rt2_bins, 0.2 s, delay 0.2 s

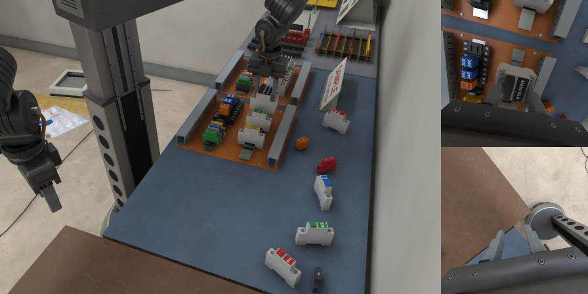R 301 -460 173, 0 0 -100, -99 13 0, 42. L 360 224 114, 0 0 -100, 94 34 0, 44. Base. Camera 855 -594 712, -48 58 -66, 77 64 1

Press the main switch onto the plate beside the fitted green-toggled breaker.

0 128 128 128 128 128 128 158 128 128 125 128 128 128 182 128 128 128
